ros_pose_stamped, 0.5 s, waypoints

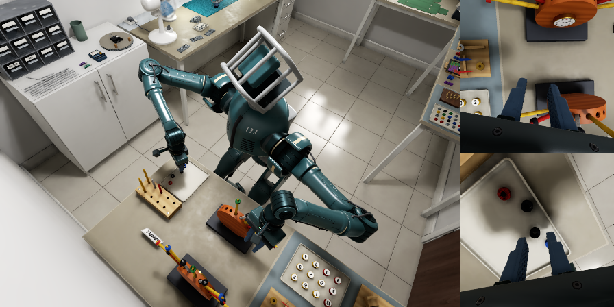R 356 -119 55, 0 0 -100, -10 -99 0, 27. L 373 369 242, 34 0 -94, -1 -100 0, 30. Base. Camera 610 473 1036, -40 -42 -81, -78 62 7
right_pose: {position: {x: 0.3561, y: -0.1189, z: 0.0553}, orientation: {x: 0.999, y: -0.051, z: 0.002, w: 0.002}}
right_gripper: {position: 0.0267}
left_pose: {position: {x: 0.3729, y: 0.3690, z: 0.2417}, orientation: {x: 0.985, y: -0.004, z: 0.174, w: 0.001}}
left_gripper: {position: 0.0299}
base: {forward: 0.0000, left: 0.0000, turn_left: 0.000}

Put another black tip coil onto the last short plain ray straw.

right_pose: {position: {x: 0.3538, y: -0.1139, z: 0.0173}, orientation: {x: 0.999, y: -0.051, z: 0.003, w: 0.002}}
base: {forward: 0.0001, left: 0.0000, turn_left: 0.000}
